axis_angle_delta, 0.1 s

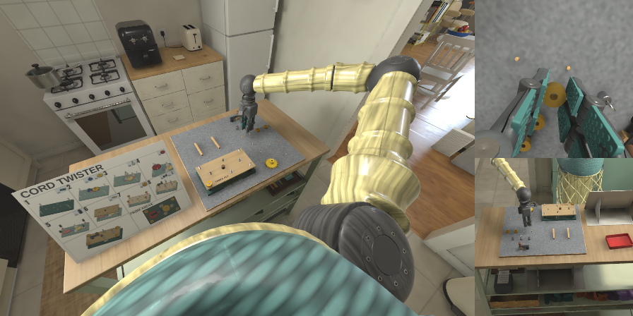R 674 -521 990, -1 1 -100, 99 11 -1, 23. Base. Head -36 50. Camera 113 -48 1594, 52 -38 -76, -59 -81 0

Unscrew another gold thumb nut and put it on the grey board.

position: 0.7 -2.8 -0.4; rotation: -0.02 -0.03 -1.00 11.0; gripper: 0.0
base: 0.0 0.0 0.0
